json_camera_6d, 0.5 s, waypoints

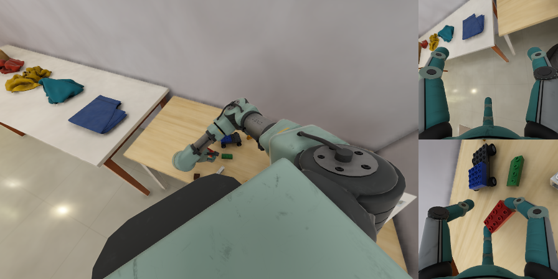R 2 49 779, 43 -15 89, -37 87 32, 65, tips 0 -38 147, 37 20 147, -37 20 147. L -564 185 188, -5 -23 97, 99 10 8, 142, tips 0 82 147, 71 -41 147, -71 -41 147. Base. Head -32 55. Camera 757, 0 -57 -82
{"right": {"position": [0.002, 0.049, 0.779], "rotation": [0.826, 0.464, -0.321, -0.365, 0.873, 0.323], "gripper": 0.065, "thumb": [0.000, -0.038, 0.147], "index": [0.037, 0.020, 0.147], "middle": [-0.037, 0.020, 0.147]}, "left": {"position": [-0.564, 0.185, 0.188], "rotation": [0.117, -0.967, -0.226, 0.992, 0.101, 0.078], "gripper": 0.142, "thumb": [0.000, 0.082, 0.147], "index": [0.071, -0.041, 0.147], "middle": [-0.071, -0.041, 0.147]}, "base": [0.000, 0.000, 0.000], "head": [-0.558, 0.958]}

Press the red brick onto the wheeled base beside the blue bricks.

{"right": {"position": [0.041, -0.056, 0.751], "rotation": [0.580, 0.669, -0.464, -0.510, 0.743, 0.434], "gripper": 0.050, "thumb": [0.000, -0.038, 0.146], "index": [0.016, 0.016, 0.142], "middle": [-0.016, 0.015, 0.142]}, "left": {"position": [-0.564, 0.185, 0.188], "rotation": [0.117, -0.967, -0.226, 0.992, 0.101, 0.079], "gripper": 0.142, "thumb": [0.000, 0.082, 0.147], "index": [0.071, -0.041, 0.147], "middle": [-0.071, -0.041, 0.147]}, "base": [0.000, 0.000, 0.000], "head": [-0.558, 0.958]}
